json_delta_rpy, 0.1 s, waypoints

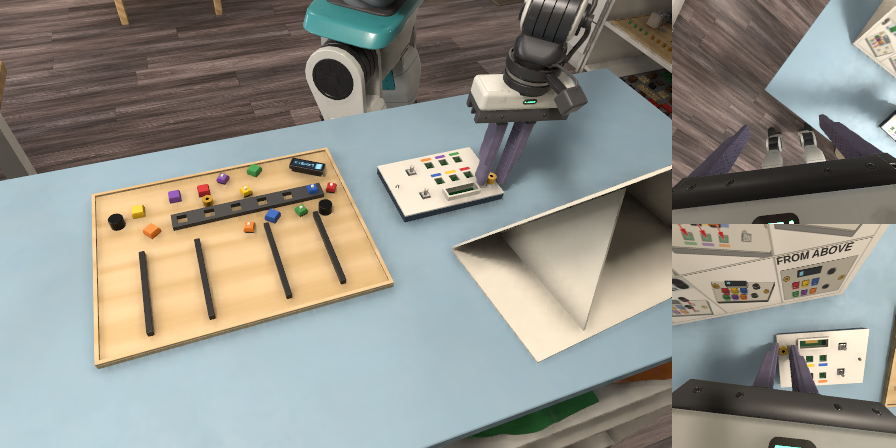R 350 -427 37, 0 0 -100, -86 -51 0, 21. L 441 0 234, 0 0 -100, 0 -100 0, 128. Base. Camera 342 -1037 552, -25 60 -76, 91 41 3

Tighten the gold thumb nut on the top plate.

{"right": {"position": {"x": 0.2, "y": 0.2, "z": 0.2}, "rotation": {"roll": 0.0, "pitch": 0.0, "yaw": 50.5}, "grip": 0.17}, "left": {"position": {"x": 0.1, "y": 0.1, "z": 0.1}}, "base": {"forward": -0.2, "left": 0.1, "turn_left": 0.0}}
